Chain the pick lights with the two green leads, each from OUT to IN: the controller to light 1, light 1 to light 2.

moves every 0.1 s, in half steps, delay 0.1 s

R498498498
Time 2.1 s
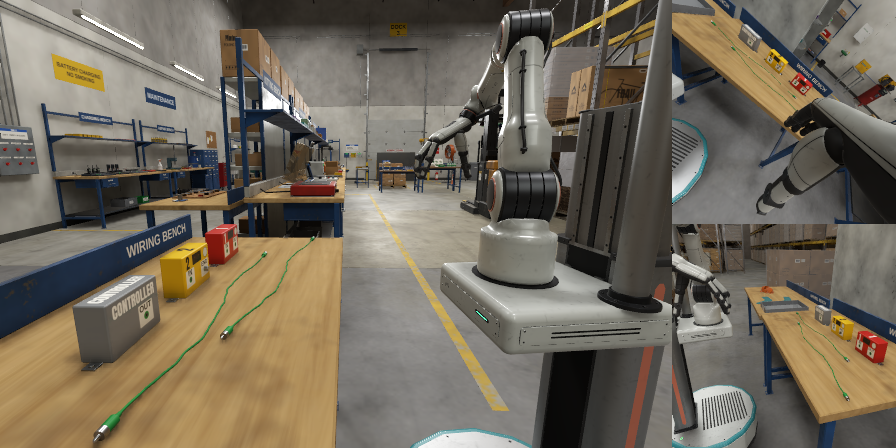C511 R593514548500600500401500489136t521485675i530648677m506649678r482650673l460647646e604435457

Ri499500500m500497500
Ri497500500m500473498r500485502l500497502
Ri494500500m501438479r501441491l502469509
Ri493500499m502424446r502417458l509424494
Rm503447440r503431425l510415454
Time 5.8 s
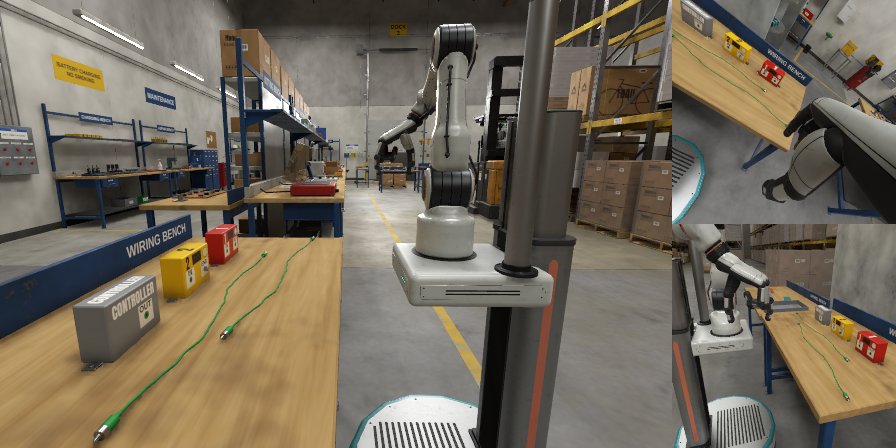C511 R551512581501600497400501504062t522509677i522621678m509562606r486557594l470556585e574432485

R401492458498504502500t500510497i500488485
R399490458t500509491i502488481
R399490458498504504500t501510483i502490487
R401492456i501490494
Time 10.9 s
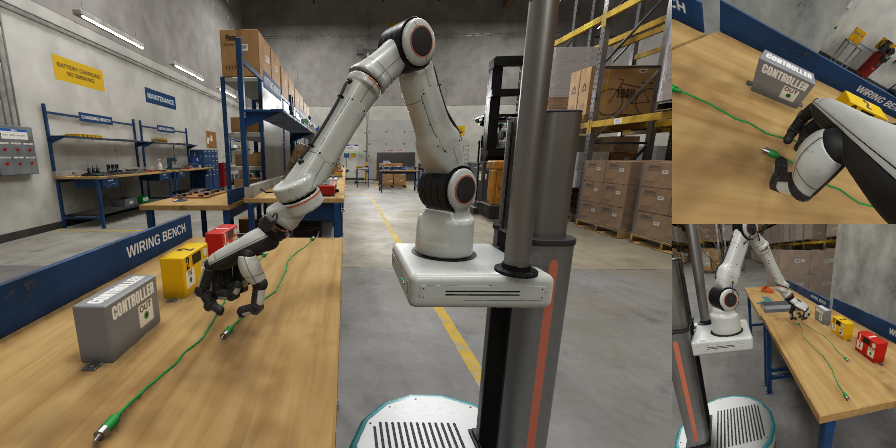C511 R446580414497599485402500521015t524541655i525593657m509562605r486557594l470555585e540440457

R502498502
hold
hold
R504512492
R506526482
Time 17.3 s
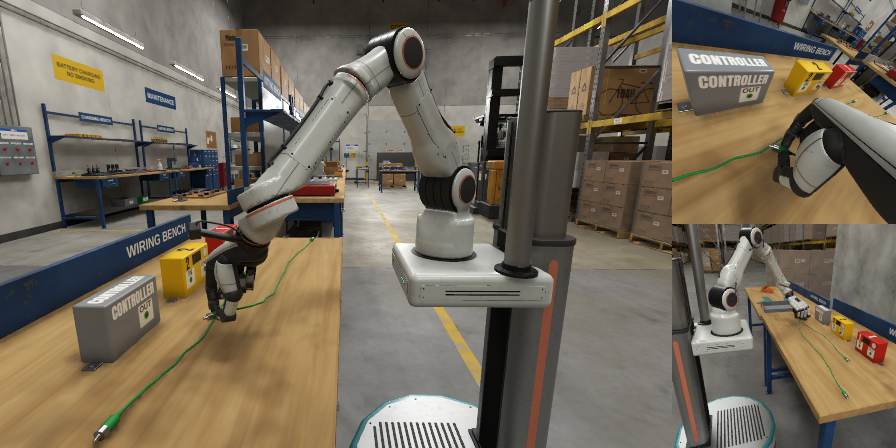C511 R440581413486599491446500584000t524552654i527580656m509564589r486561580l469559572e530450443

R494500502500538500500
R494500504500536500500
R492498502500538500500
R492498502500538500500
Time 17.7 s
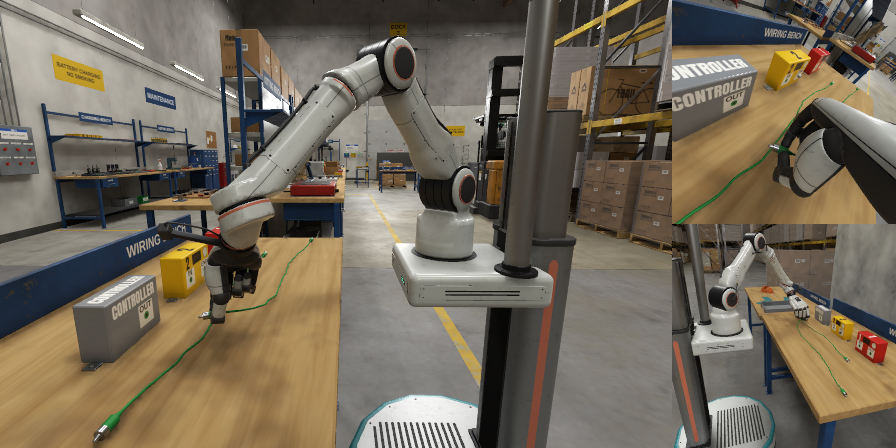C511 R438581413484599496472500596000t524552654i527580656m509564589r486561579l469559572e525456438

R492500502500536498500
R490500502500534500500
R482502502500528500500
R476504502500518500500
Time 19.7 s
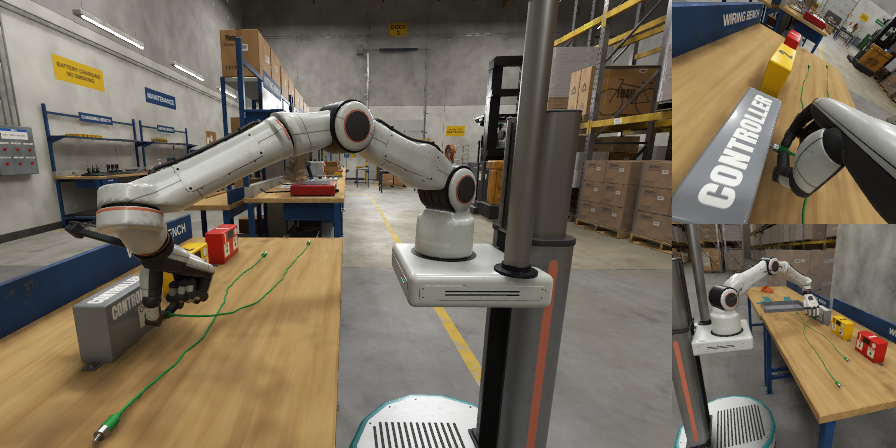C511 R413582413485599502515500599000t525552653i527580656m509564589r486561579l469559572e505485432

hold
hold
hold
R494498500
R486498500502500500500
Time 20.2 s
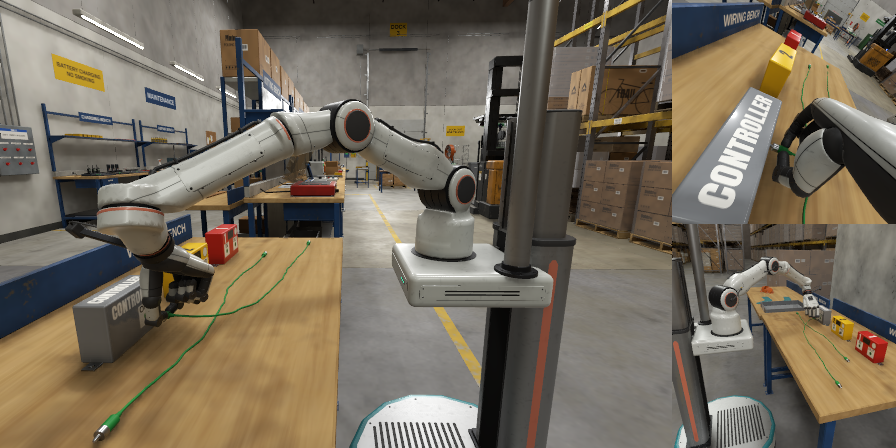C511 R413582413484599502515501599000t525552653i527580656m509564589r486561579l469559572e505485432

R486500502
R488498502
R488496500
R486496498
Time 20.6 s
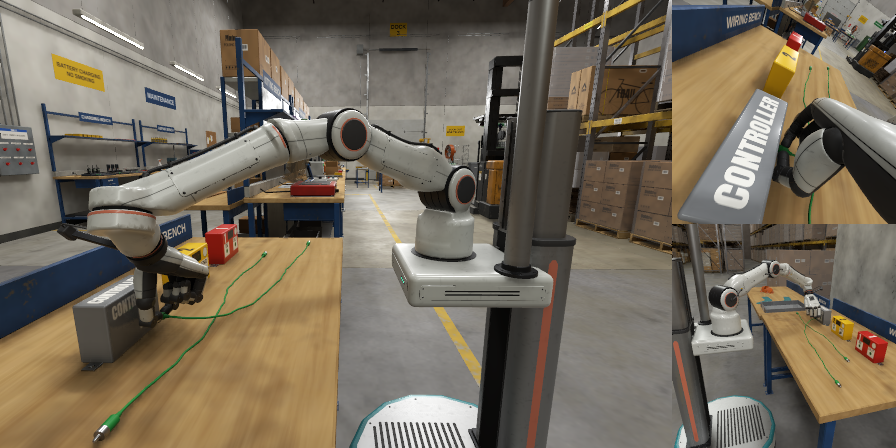C511 R410582413485599503515499599000t525552653i527580656m509564589r486561579l469559572e503489432

R482496498
R480494498
R478494498t503521490
R478494498
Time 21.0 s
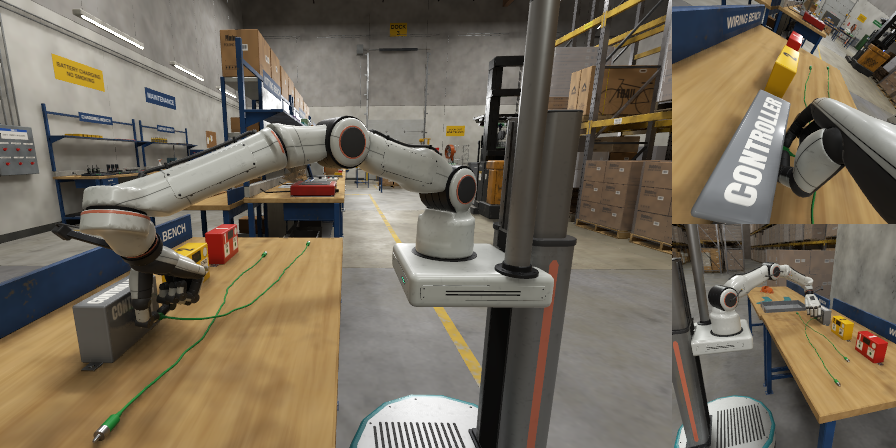C511 R409582412485599503516500599000t524553653i526581656m509564589r486561579l469559572e502493431

R480494500
R482496502
R490496506500496506500
R500498506502496510500
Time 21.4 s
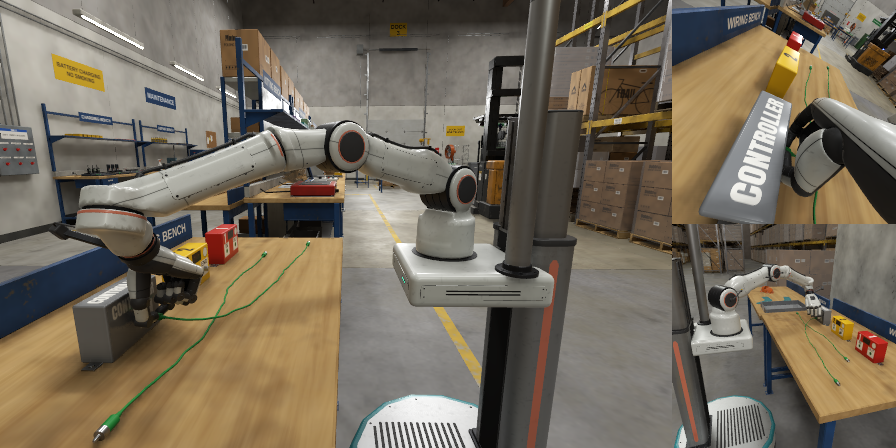C511 R408582412484599503517500599000t521554653i526582656m509564589r486561579l469559572e501495431

R502498504
hold
R496498502500498500500
hold
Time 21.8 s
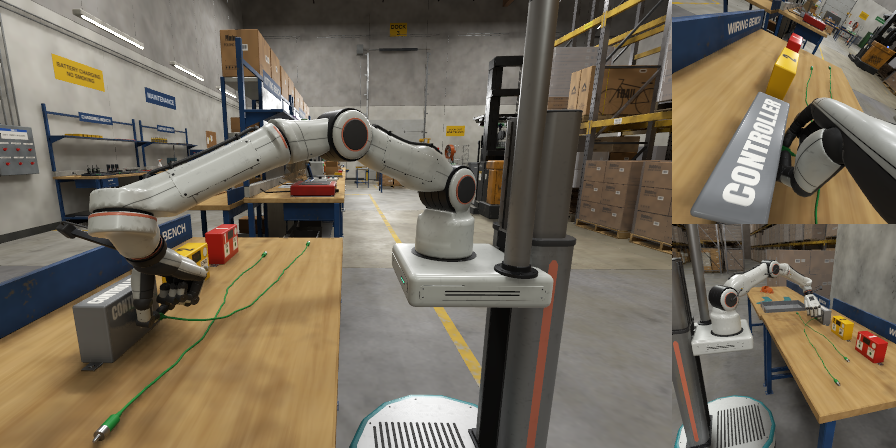C511 R408582412479598503516500599000t522554653i527582656m509564589r486561579l469559572e503489431

R496496502
hold
R494496502500500494500
R490496500498500490500
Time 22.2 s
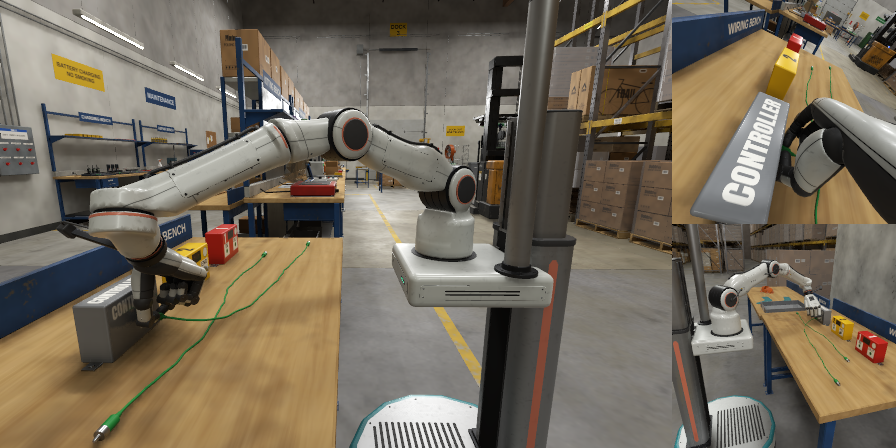C511 R408582412480598503515500599000t522554653i527581656m509564589r486561579l469559572e503489431

R488496496498498492500
R486494494
R486496496
R486496500
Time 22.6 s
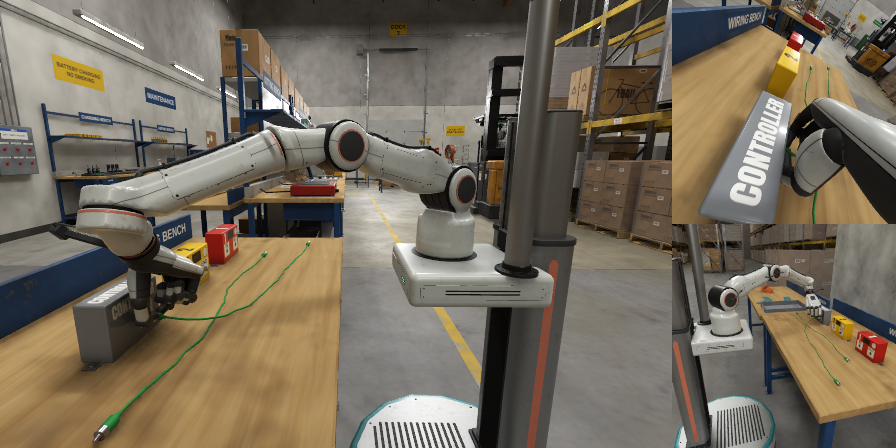C511 R408582412485599503516500599000t522555653i526582656m509564589r486561579l469559572e501495431

R486498506
R486498508
R484498504
R482498500
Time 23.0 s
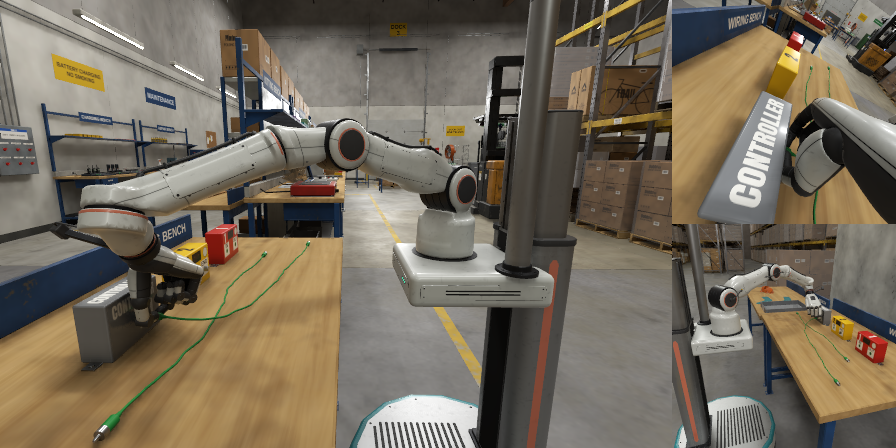C511 R408582412484599503516500599000t521555653i526582656m509564589r486561579l469559572e501494431

R482496498
R482496496
R490496500502496506500
R500498504502496510500
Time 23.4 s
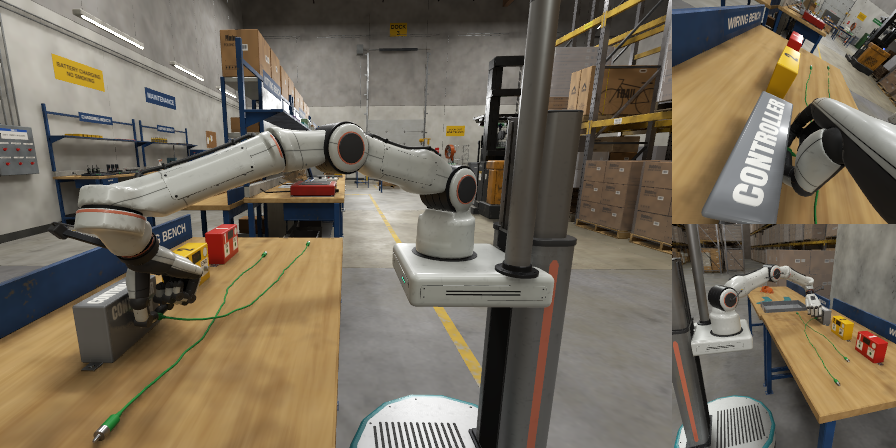C511 R407582412484599503517500599000t521555653i526583657m509564589r486561579l469559572e501496431

R502498504
hold
hold
R498498506500498494500
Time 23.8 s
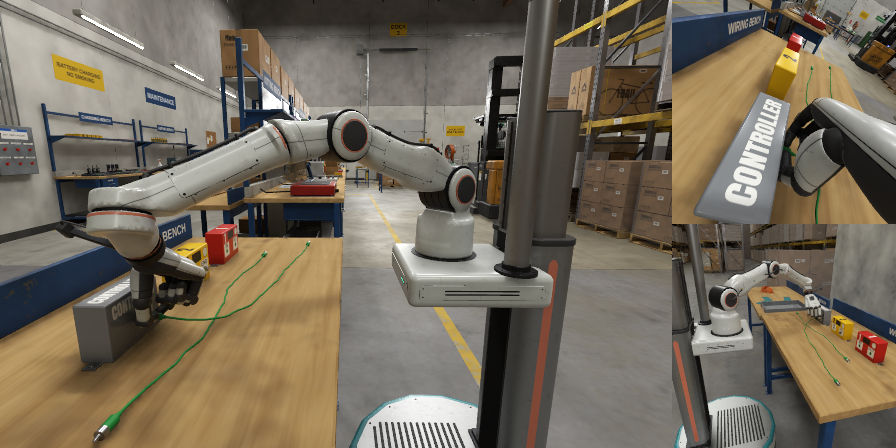C511 R408582412479598503516500599000t522555653i526582656m509564589r486561579l469559572e503490431

R498498510498498490500
R494498508
R490496504
R488496502
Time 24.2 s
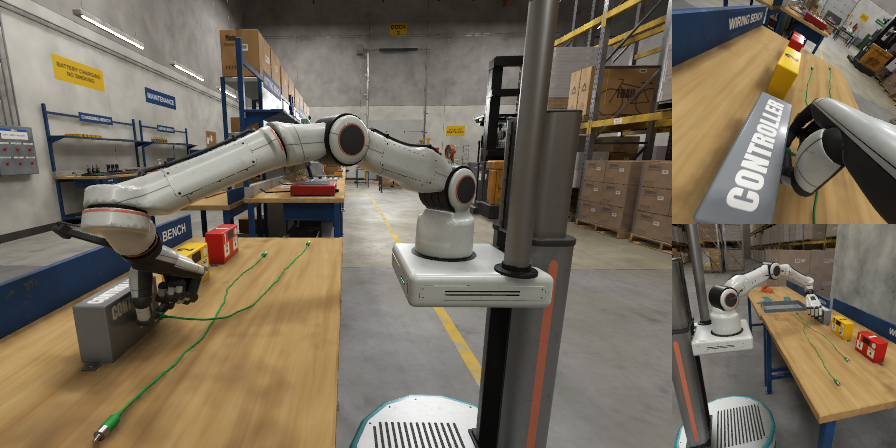C511 R408582413484599502515500599000t521554653i527581656m509564589r486561579l469559572e502492432

R486496502
R486496502
hold
hold
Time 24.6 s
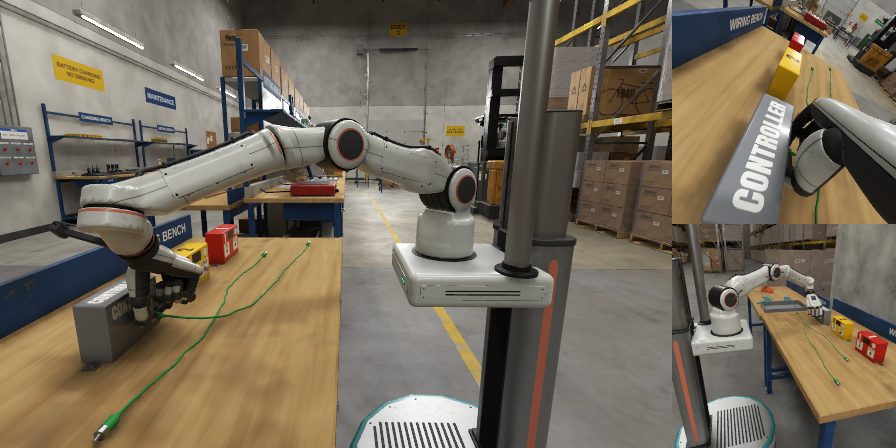C511 R407582413484599502516500599000t520554653i527581656m509564589r486561579l469559572e501494432

R490498500
R486496500
R484496500
R482496500
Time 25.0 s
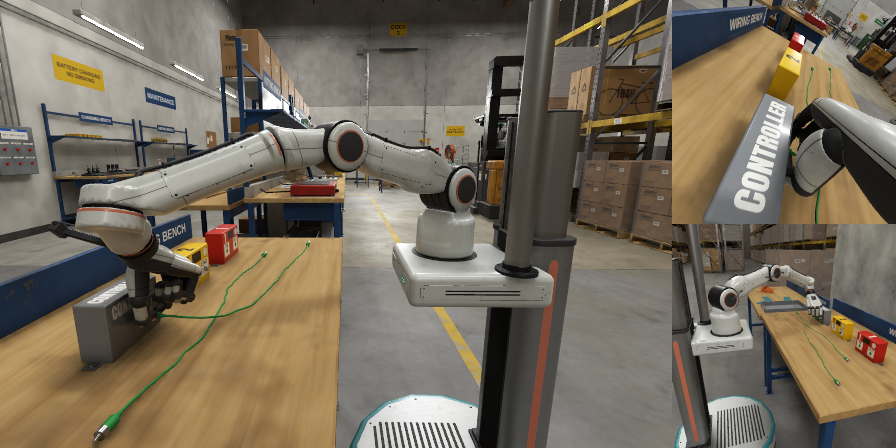C511 R406582413484599502516500599000t520555653i526582656m509564589r486561579l469559572e501495432

R480496500
R480496500
hold
hold
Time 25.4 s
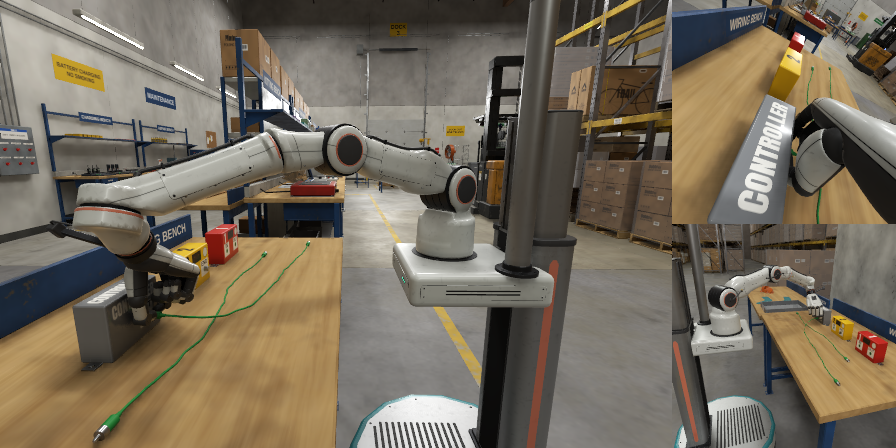C511 R406582413484599502516500599000t519555653i526582657m509564589r486561579l469559572e500497432

hold
R494498500
R502498502
R508500502502498504500
R512500502502498508500
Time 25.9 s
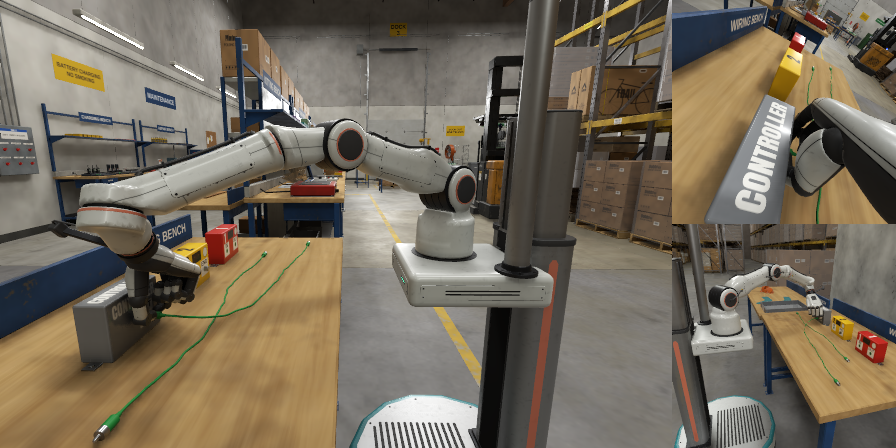C511 R406582413483598502515500599000t520555653i527582656m509564589r486561579l469559572e501494432

R512500502502500506500
hold
hold
Rt504515492i502483491
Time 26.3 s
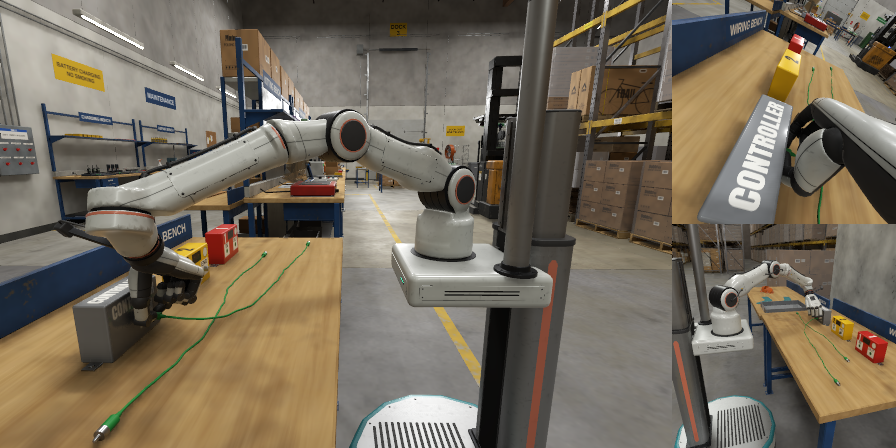C511 R407582413479598503515500599000t522554654i527581656m509564589r486561579l469559572e503490432

R510500502t501505497i500494497
R512500500t500499500i501500500
R512500500i501502500
R512500500t499499500i501502500
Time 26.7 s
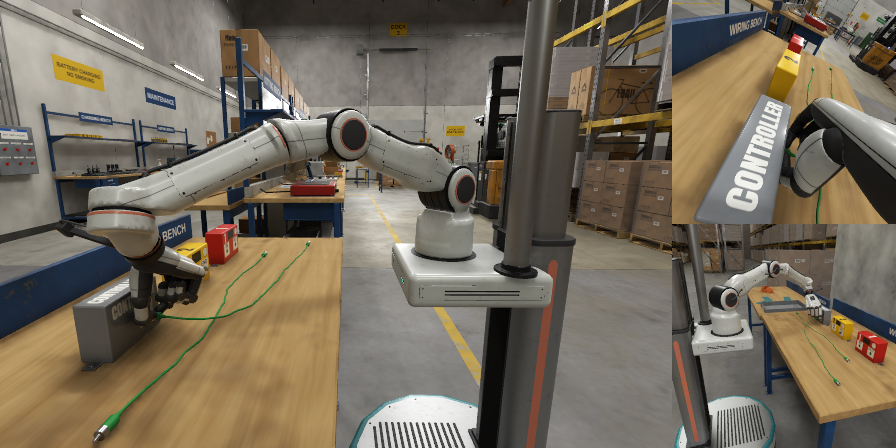C511 R407582413479598503515500599000t522552654i526581657m509564589r486561579l469559572e503489432

R510498500t499498500i500502500
R516492502t500494500i499505500m500499503r500499502l500499502
R524482504t501489500i498511499m500499508r500500505l500500504
R530468512500502500500t502492501i498509500m500499508r500498505l501497507
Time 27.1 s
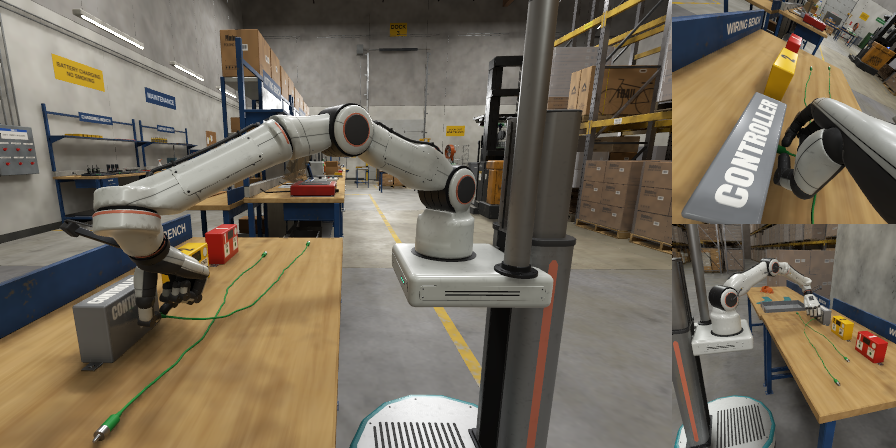C511 R410581413479598503515500599006t522548654i526586657m509563591r486560581l469559573e504487432

R534462527500506500500i499504500m500500509r500495506l501499504
R533474555500514500500m500499508r500497506l501498506
R531488578500520498500m500499507r500498505l501499505
R531498590500524498500t501500500l501498504
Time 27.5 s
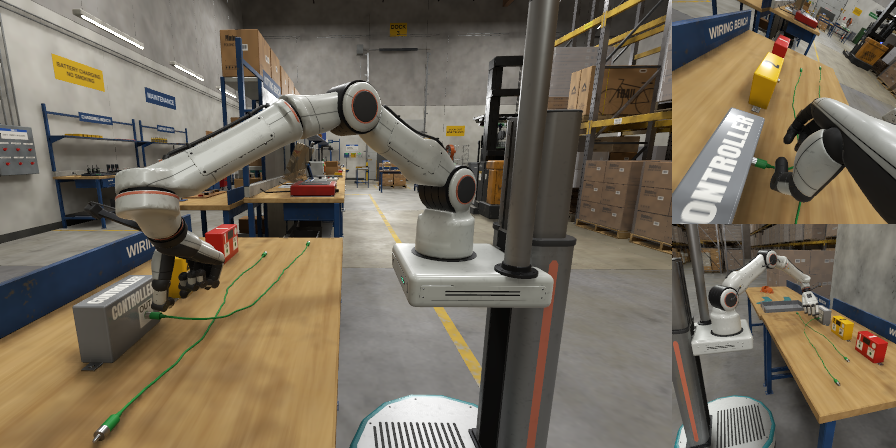C511 R417575421479598505522500598015t523541655i525593656m509562602r486557589l469557581e508476435

R533498595500524498500r500500503l500500502
R532498597500524498500l500500502
R532496597500526498500r500501502
R534498599502526496500
